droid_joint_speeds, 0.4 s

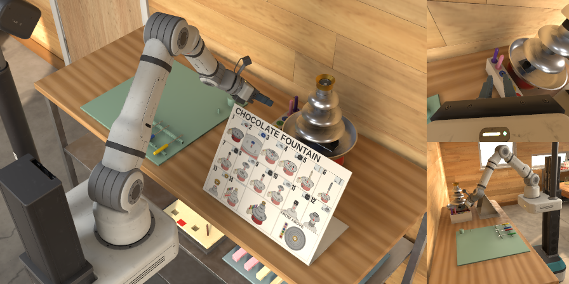R joints -19 43 102 89 -42 114, 713 62 147, 62 -50 -60, -41 -86 29, 22. Torso joints 532. Base. Camera -453 -906 1384, 50 53 -68, 71 -71 -3

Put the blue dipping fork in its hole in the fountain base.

[-0.36, -0.25, 0.56, -0.16, 0.13, -1.50, 0.77, 0.000, 0.000, 0.000, 0.000]
